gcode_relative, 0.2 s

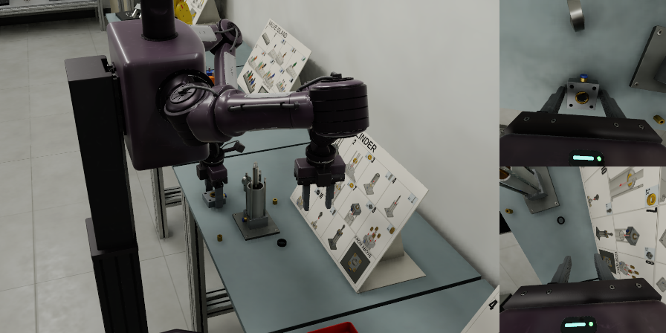R 369 -189 173, 0 0 -100, 98 -17 0, 44. L 200 142 17, 0 0 -100, 9 -100 0, 68. Base. Camera -151 -1211 966, 28 81 -52, 95 -32 0

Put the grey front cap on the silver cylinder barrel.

T2 G91 G1 X0.3 Y0.8 Z-1.6
